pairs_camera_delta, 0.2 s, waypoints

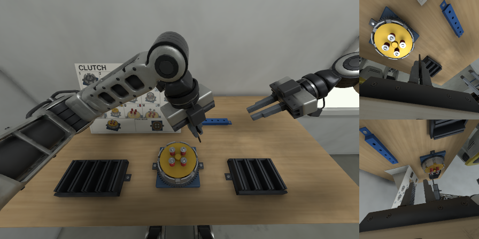R 231 -21 374, -77 44 47, 0 73 -68, 22. L 49 34 340, 32 64 70, 84 -53 10, 4. Base. Head 0 47. Camera 1310, 0 -68 -73

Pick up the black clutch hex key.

R: position x=+0 y=+0 z=+0 rotation rx=+0.4 ry=+0.1 rz=-0.3 | L: position x=-20 y=+15 z=-14 rotation rx=-3.0 ry=-14.4 rz=-2.3 grip=-4 | base forward=+0 left=+0 turn_left=+0.0 | head pan=+0.3 tilt=-0.1
